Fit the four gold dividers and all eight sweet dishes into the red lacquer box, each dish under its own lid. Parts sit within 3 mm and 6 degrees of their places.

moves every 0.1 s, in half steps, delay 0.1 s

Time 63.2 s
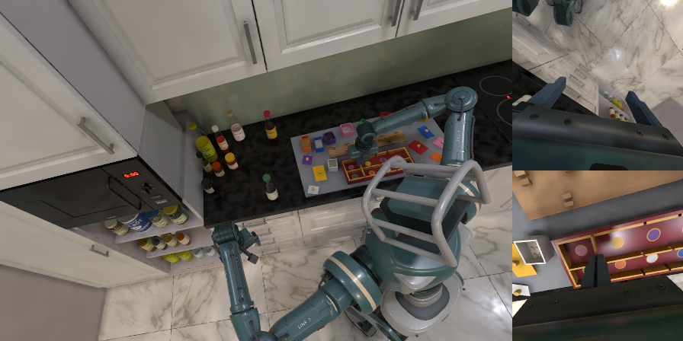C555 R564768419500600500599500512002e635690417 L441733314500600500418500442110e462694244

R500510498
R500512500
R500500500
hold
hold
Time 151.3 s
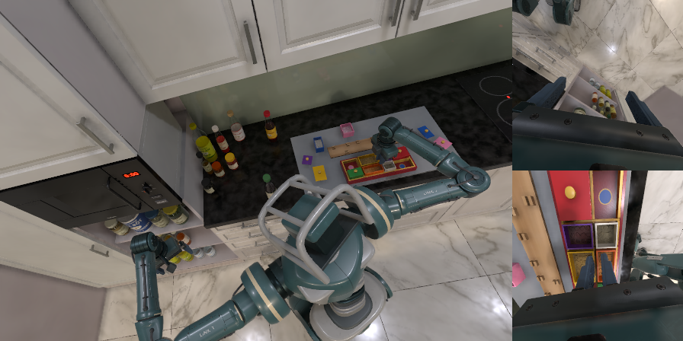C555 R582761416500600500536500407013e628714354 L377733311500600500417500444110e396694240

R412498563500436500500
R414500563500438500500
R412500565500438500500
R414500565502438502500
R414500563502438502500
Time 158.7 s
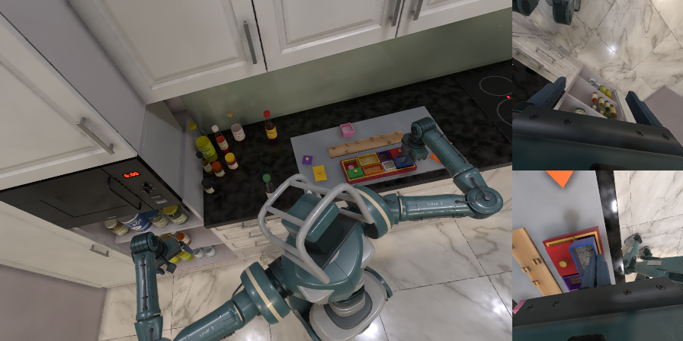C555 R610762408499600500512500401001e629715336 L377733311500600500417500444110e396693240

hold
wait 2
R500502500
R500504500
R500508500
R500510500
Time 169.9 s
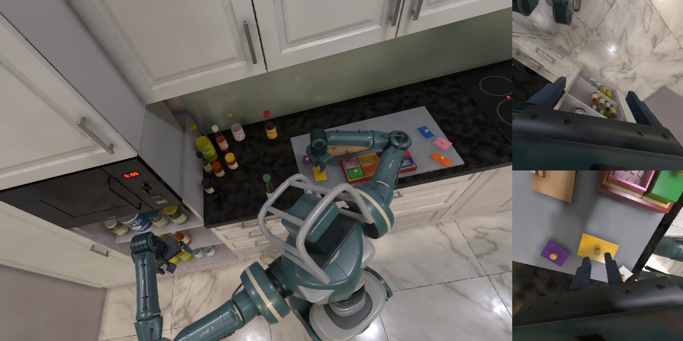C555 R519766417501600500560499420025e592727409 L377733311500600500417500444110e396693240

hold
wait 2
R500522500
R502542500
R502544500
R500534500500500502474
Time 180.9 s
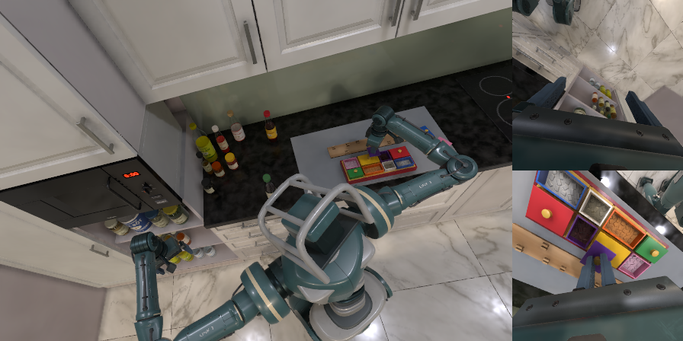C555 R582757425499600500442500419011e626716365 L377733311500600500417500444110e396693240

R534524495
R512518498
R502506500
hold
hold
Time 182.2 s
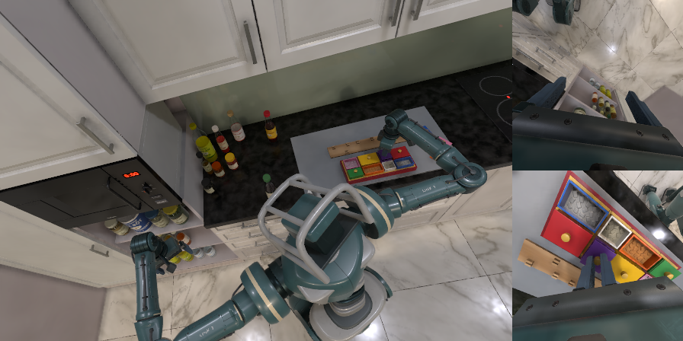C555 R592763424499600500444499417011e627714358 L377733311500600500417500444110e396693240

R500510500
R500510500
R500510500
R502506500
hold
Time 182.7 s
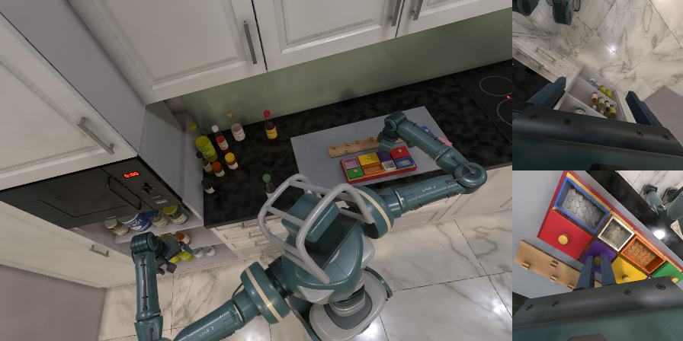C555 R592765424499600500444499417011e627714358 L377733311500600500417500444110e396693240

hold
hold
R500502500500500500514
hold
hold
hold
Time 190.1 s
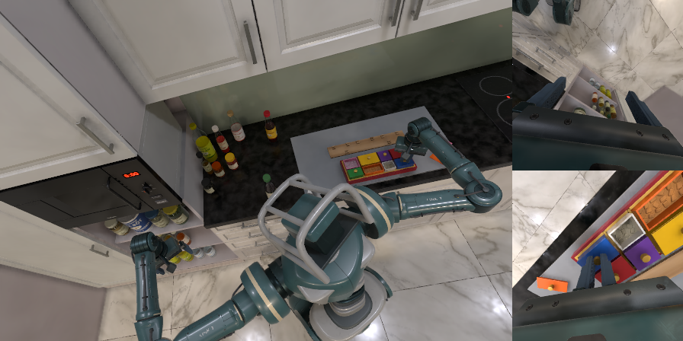C555 R610765413500600501408499538012e628711340 L377733311500600500417500444110e396693240

hold
hold
R504488500
R508466500
R536458503
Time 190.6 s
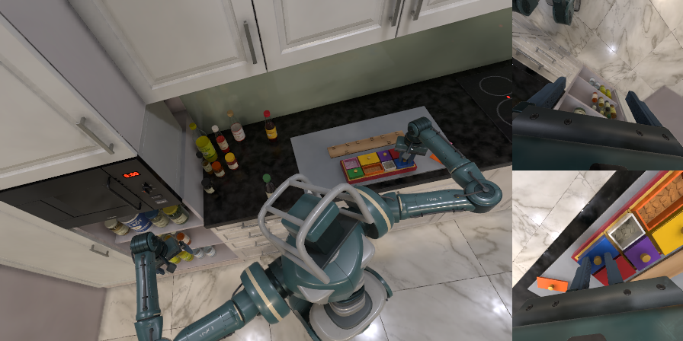C555 R610765413500600501408499538026e628711340 L377733311500600500417500444110e396693240

R578466508e500500496
R612480511e500502502
R624494512500502500500e500502506
R624508512e500502514
R614522513e501506520
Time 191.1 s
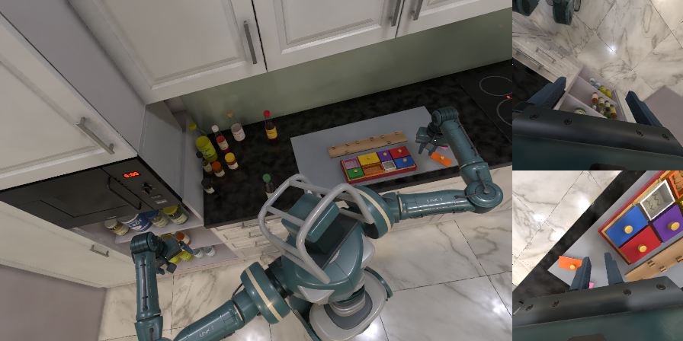C555 R631757415499600501408499539026e628711340 L377733311500600500417500444110e396693240

R588534509e501510520
R548542507e502516516
R516534504e502512506
R504516502
R502504500
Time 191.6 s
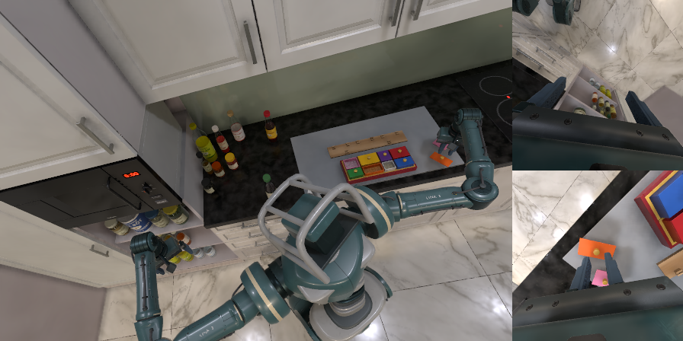C555 R650765416499600500408499539026e629714344 L377733311500600500417500444110e396693240

hold
hold
hold
R500522500
R502542500
R502546500
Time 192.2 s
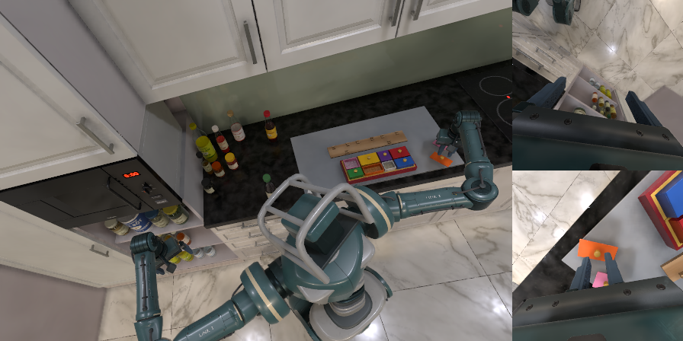C555 R650769416500600500408499539026e629714344 L377733311500600500417500444110e396693240

R500534500500500500474
R500520500
R500506500
hold
R500496500
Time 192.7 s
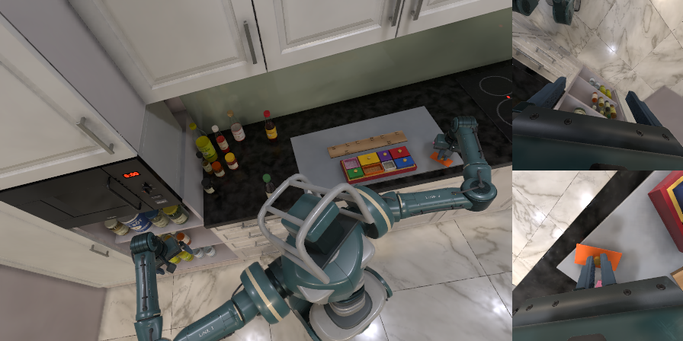C555 R650775416500600500408500539011e629716344 L377733311500600500417500444110e396693240

R498478500
R490454498500496500500
R466434495500482500500
R438426492500468500500
R410440491500458500500
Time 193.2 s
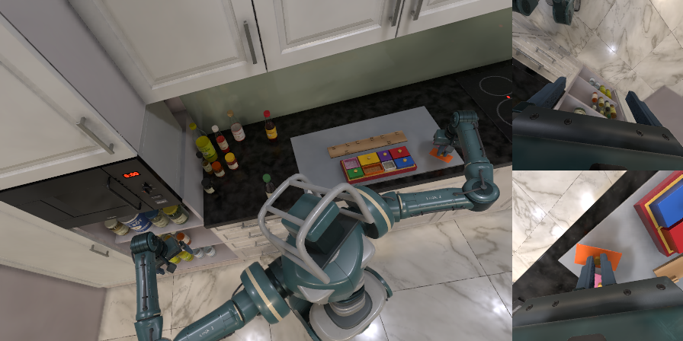C555 R645764416500600501405499531011e629713343 L377733311500600500417500444110e396693240

R392462487498452500500
R380482486498452500500
R378492486500452502500e500506500
R376498486500452502500e502514508
R374502486500452502500
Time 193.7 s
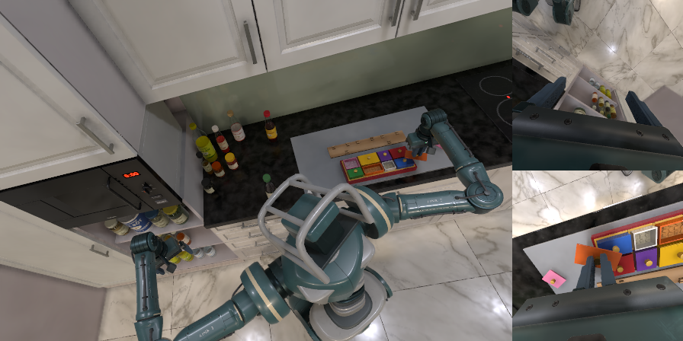C555 R616757413500600501401500488011e628711339 L377733311500600500417500444110e396693240

R376502488498452502500
R376504488498452502500
R386508487500460502500
R400512489500468502500e496512556
R430520492500482502500
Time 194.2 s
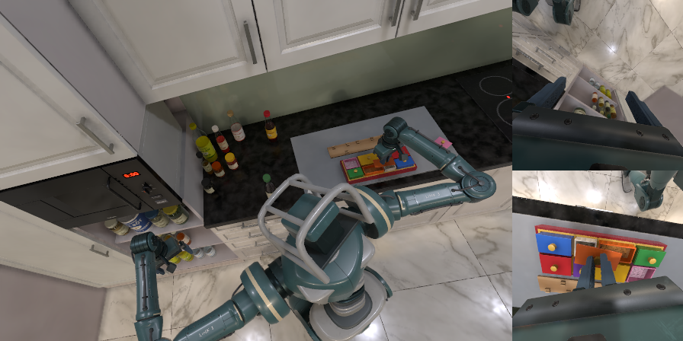C555 R584758410500600501413500450011e628712348 L377733311500600500417500444110e396693240

R462524497
R486518498
R496508500500500500500
hold
hold
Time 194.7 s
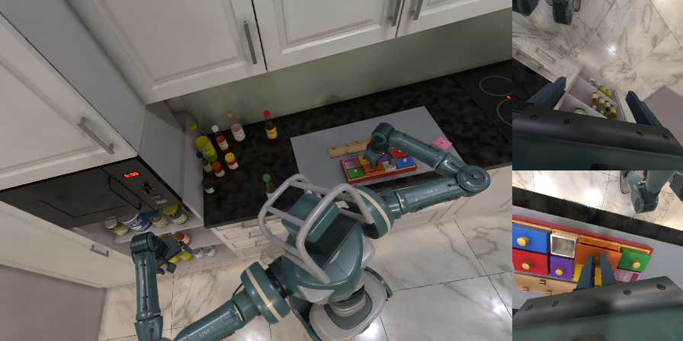C555 R576762409499600500416500445011e628714355 L377733311500600500417500444110e396693240

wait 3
R500502500
R500504500
R500508500500498500500
R500510500
R500510500
R500508500
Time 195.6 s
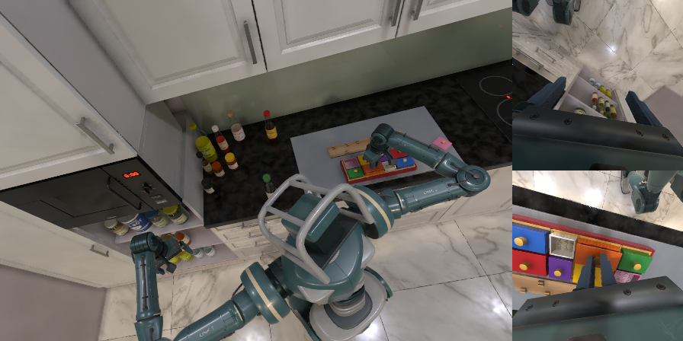C555 R576763409500600500417500445011e628714355 L377733311500600500417500444110e396693240

R500508498
R500508498500502502500
R500506498
R500504500
hold
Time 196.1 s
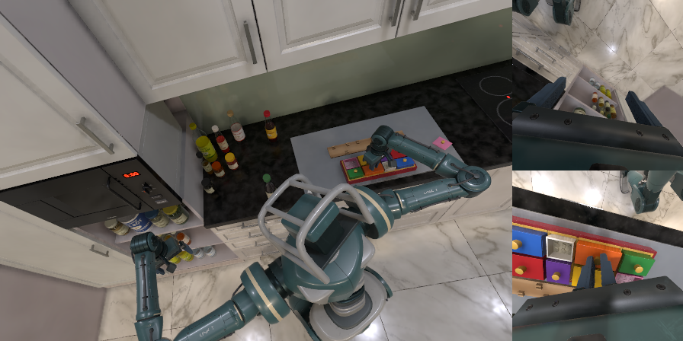C555 R576765409499600500416499445011e628713354 L377733311500600500417500444110e396693240

hold
R500502500500500500514
hold
R500500500
hold
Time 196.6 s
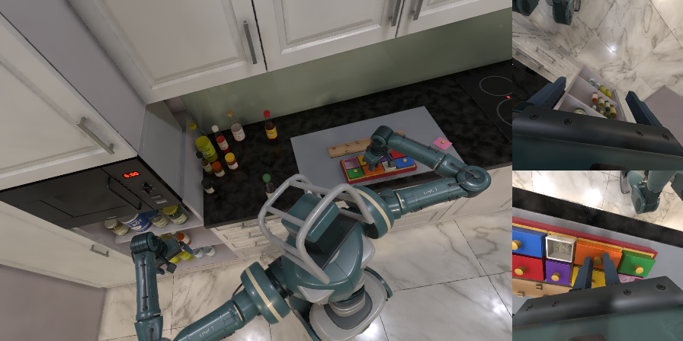C555 R576766409499600500416499445024e628713354 L377733311500600500417500444110e396693240

R500486500
R498466500
R470458493500502500500
R423468482500504500500
R389484475500506500500e471516603
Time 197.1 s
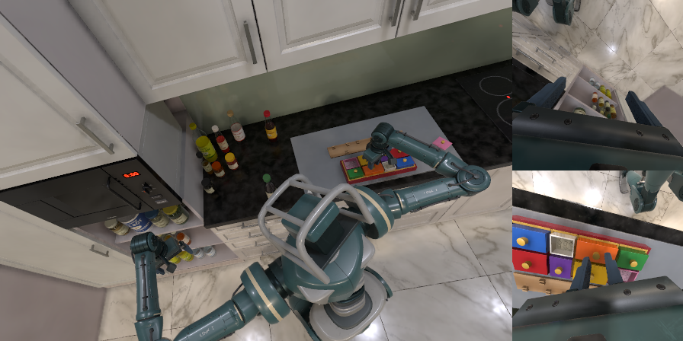C555 R574760409499600501416499446025e628713356 L377733311500600500417500444110e396693240

R377494474500508500500e456530627
R375498474500510500500
R373500472500512500500
R373502472498512500500
R371504472498510502500
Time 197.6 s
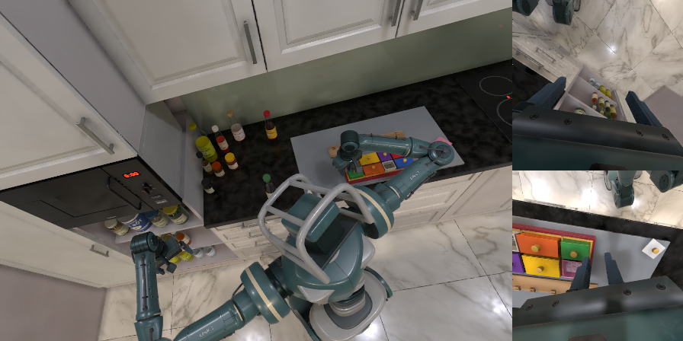C555 R542757402500600501412500453025e613720390 L377733311500600500417500444110e396693240

R377512474500510502500
R387522473500510502500
R413530479e409510545
R450538487e457502519
R482530497e492504504
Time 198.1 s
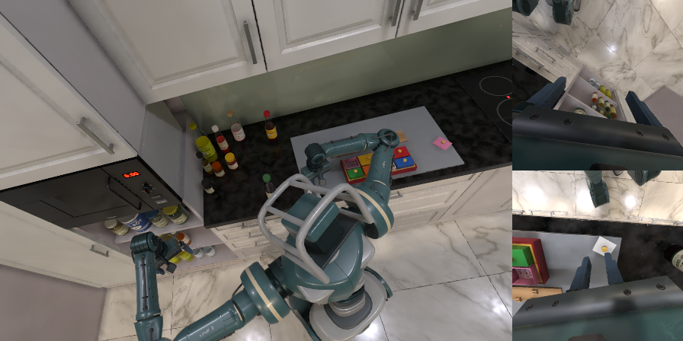C555 R511762396500600500408500460025e581728415 L377733311500600500417500444110e396693240

R496516500e500502498
hold
R500502500
R500502500500502500500
R500500500
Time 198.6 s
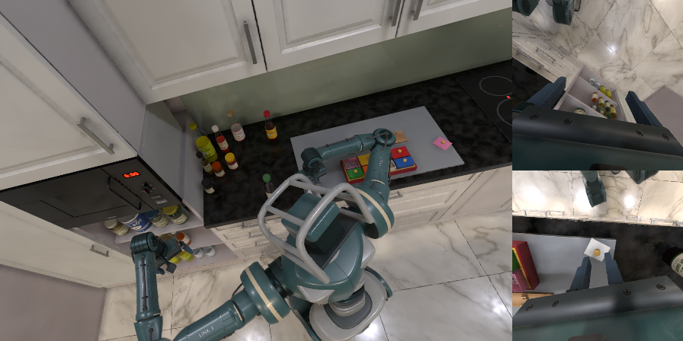C555 R509766395500600500408500460025e579728415 L377733311500600500417500444110e396693240

R500500500500500500500
hold
R500500500
R500510500
R502530500
R502542500
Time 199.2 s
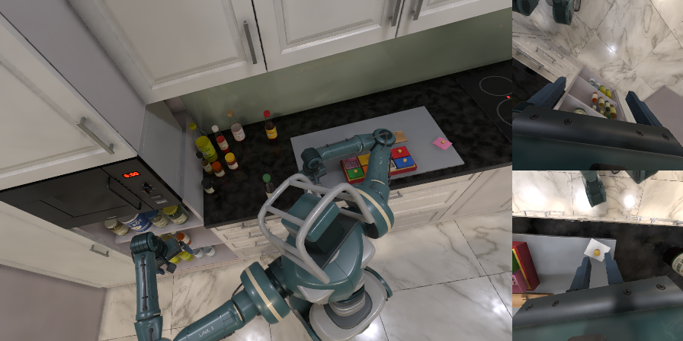C555 R509767395500600500408500460025e579729415 L377733311500600500417500444110e396693240

R502540500
R500528500500498500474
hold
hold
hold
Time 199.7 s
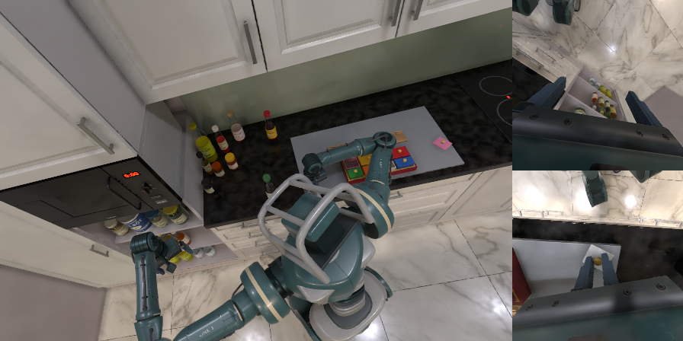C555 R509775395500600500408500460013e581732414 L377733311500600500417500444110e396693240

hold
hold
R500488500
R502468500
R518446503500498500500
R544430511500492500500
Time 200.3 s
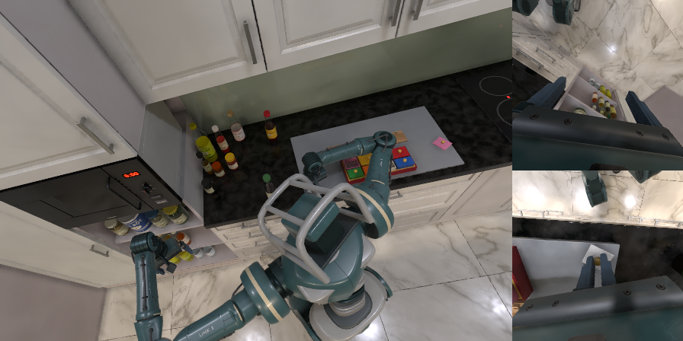C555 R509772395500600500409500460011e581731414 L377733311500600500417500444110e396693240

R575432516500486500500
R599452519500484498500
R613472523500482498500
R617488525500482498500
R619496524500482498500
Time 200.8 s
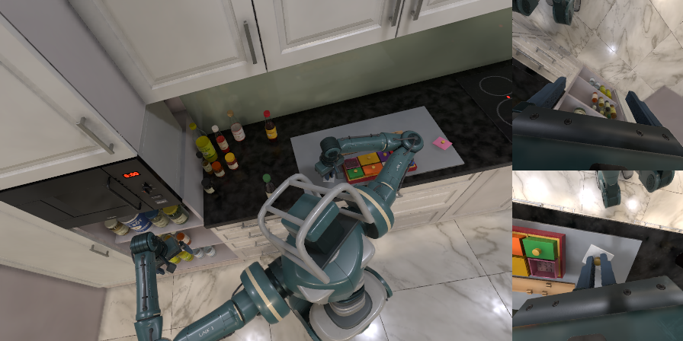C555 R530757399499600500414499449011e603723401 L377733311500600500417500444110e396693240

R621498524500482498500e594476369
R621500524500482500500e574482366
R617500525500482500500e554490376
R621500526500482500500e537492387
R621502526500480498500e525498403
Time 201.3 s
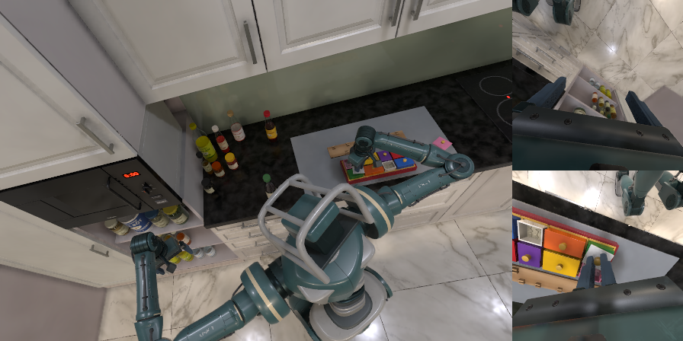C555 R562757405499600500423499436011e625717367 L377733311500600500417500444110e396693240

R615504525500482498500
R605508523500486498500
R581516518502492498500
R550524513
R522522505
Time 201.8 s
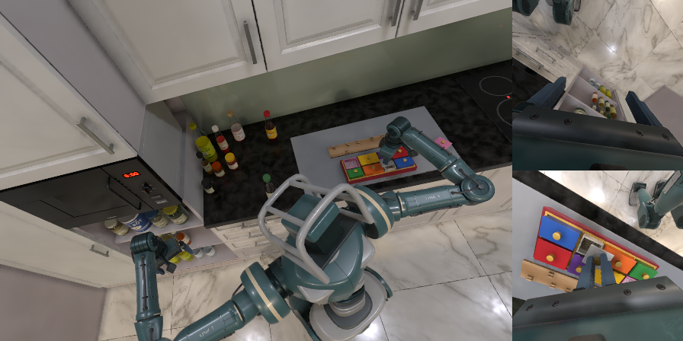C555 R591759411499600500433499426011e629716347 L377733311500600500417500444110e396693240

hold
R500502502
hold
hold
hold
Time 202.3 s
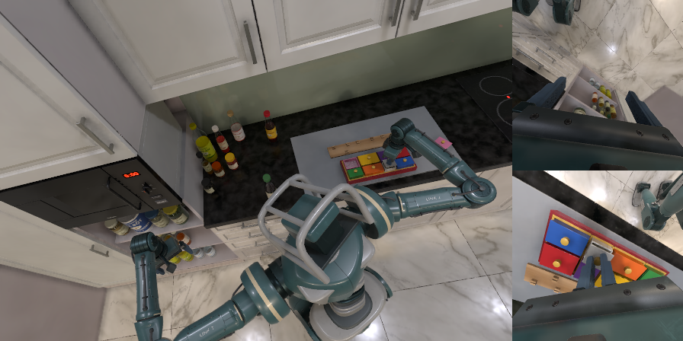C555 R594762411499600501433500426011e629716345 L377733311500600500417500444110e396693240

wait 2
R500502498
R500506498500498500500
R500508498
R500510500
R500510500
R500510500
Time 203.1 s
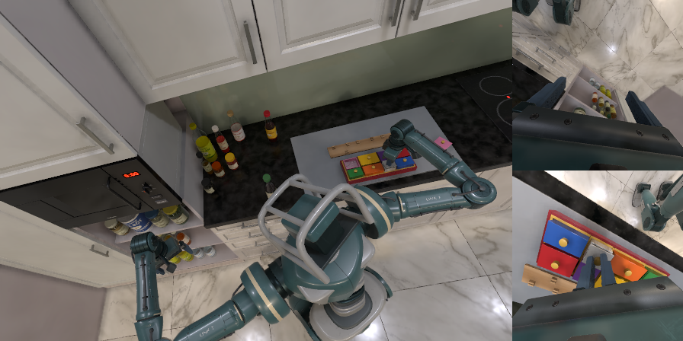C555 R593763411499600500433500425011e629716345 L377733311500600500417500444110e396693240

R500508500
R502508498
R502508498
hold
hold
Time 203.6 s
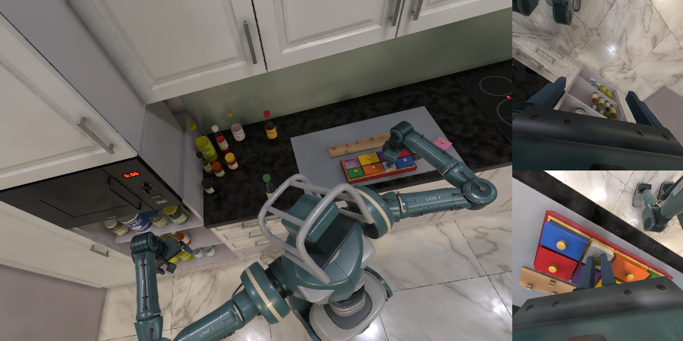C555 R594765411499600500433500425011e629716344 L377733311500600500417500444110e396693240

R500502500498502500514
hold
R500500500500500500500
hold
R500496502
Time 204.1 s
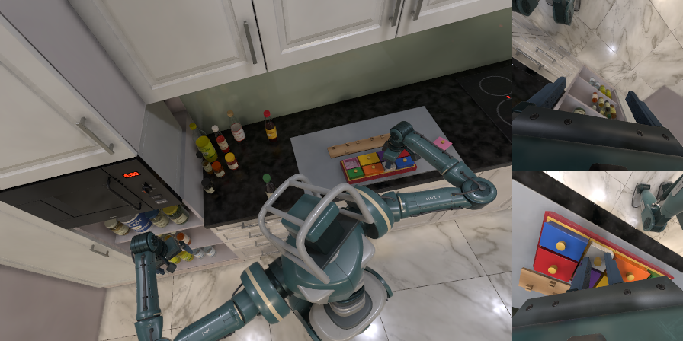C555 R594766411499600500433499426025e629716345 L377733311500600500417500444110e396693240

R502476502e500506504
R512456506500504500500
R551460523500518500500
R591476539500536500500
R613490549500550500500e500498506
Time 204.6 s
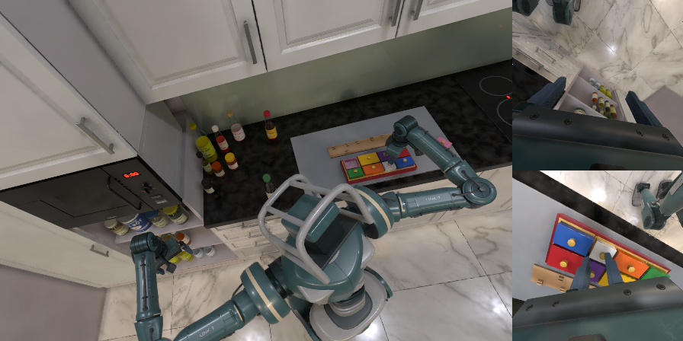C555 R598759413499600500429500430025e629716345 L377733311500600500417500444110e396693240

R618496551500558500500e499500522
R620500552500562500500
R622502550500562498500
R624502552500562498500
R620508552500560498500
